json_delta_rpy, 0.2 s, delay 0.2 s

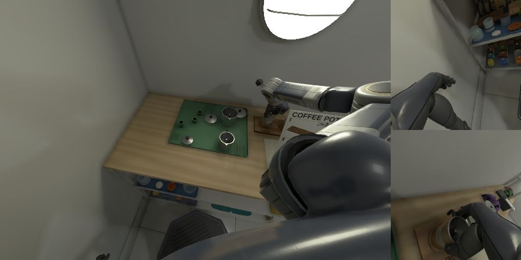R 416 -633 897, 0 0 -100, -2 -100 0, 47, tips 15 13 124, 24 75 125, 5 74 125, -10 43 56, -22 42 51. L 140 363 602, 0 0 -100, -100 -10 0, 96, tips 15 12 123, 21 -106 124, 4 -106 125, -13 -107 122, -28 -104 102. Base. Camera 99 -32 1458, 55 -25 -80, -41 -91 0

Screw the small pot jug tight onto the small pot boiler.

{"right": {"position": {"x": -0.3, "y": -0.1, "z": -1.1}, "grip": 0.33}}
